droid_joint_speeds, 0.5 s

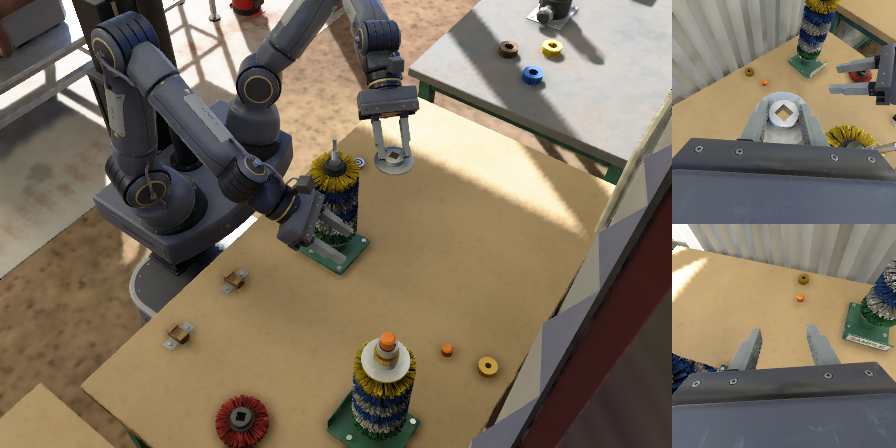R joints -71 26 -76 110 -112 -26 -77, 549 -129 949, 73 31 -61, 39 -92 0, 55. L joints 37 26 74 94 144 -39 -6, 539 53 1036, 57 -57 -59, -71 -70 0, 37. Torso joints 345. Base. Camera 971 -731 1894, -37 52 -77, 81 59 0

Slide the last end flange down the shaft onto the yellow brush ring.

[0.01, 0.00, 0.01, 0.00, 0.00, 0.00, 0.00, 0.50, 0.24, -0.12, 0.69, 0.12, -0.07, -0.27, 0.34, 0.77, 0.001, 0.000, 0.000, 0.000]
